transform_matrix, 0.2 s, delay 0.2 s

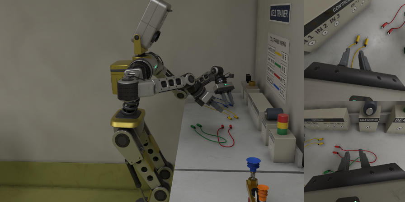R 437 -286 155, 68 25 -69, 34 -94 0, 28. L 521 85 71, 32 -51 -80, -84 -54 0, 27. Base. Camera 353 -1710 600, -15 95 -27, 99 14 -5
right matrix: 0.649 0.342 0.680 0.437 0.238 -0.940 0.247 -0.286 0.723 0.002 -0.691 0.155; gripper: 0.028
left matrix: 0.430 -0.844 0.322 0.521 -0.673 -0.537 -0.509 0.085 0.602 0.003 -0.798 0.071; gripper: 0.027
base: 0.000 0.000 0.000

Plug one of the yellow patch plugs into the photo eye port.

left matrix: 0.368 -0.892 0.264 0.533 -0.723 -0.453 -0.522 0.054 0.584 0.001 -0.811 0.059
